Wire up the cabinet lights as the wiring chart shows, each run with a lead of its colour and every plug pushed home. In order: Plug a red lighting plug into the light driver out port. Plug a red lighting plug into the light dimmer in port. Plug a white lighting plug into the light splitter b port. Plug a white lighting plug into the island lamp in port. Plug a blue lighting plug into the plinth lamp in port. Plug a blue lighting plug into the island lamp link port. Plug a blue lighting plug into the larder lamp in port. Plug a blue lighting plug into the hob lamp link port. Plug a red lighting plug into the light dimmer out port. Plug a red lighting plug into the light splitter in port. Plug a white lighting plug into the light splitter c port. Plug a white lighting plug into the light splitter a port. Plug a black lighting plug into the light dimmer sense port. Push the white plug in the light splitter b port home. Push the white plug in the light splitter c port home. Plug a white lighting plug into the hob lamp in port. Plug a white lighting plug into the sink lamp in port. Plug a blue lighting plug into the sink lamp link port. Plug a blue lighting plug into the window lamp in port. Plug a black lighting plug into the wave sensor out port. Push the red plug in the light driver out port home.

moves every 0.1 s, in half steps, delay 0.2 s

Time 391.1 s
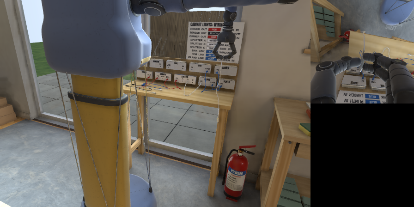C522 R614557591503599515405498530002t500486658i515510660m485511660e628471473

R500488507e502482508
R499488506e501486505
R500486507500502500500e500484507
R502484508e500484507
R500486507500502500500e501484503
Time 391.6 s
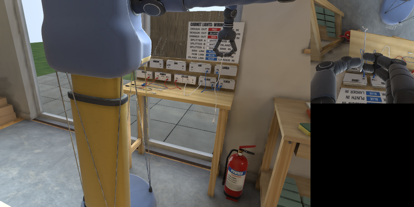C522 R615553593503599514405498532002t500486658i515510660m485511660e629468476

R500486507500502500500e501484503
R500486507500502500500e501484503
R502486508500502500500e501482503
R501484510e501476503
R501482510e500476507
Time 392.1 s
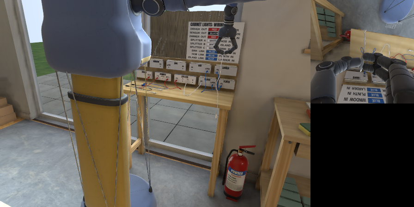C522 R617549596503599514406498534002t500486658i515510660m485511660e630465478

R501482510e500478507
R503482511e500476504
R503482511e500476504
R502482513e500476507
R502482513e500476507
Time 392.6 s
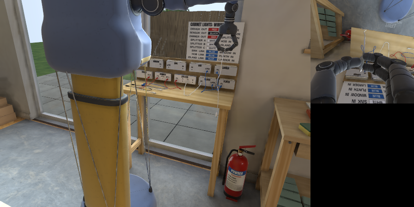C522 R618545598503599514406498534002t500486658i515510660m485511660e630461481

R503482511e500476504
R501482510e498470508
R502480513e496458507
R507468523e490424513
R511456532e484400523
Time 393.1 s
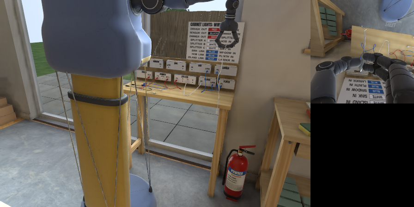C522 R619540602503599514406498534002t500486658i515510660m485511660e630452484

R511448537e485412529
R516446544e487428534
R524446558
R524454565e483418560
R520466565e476412560
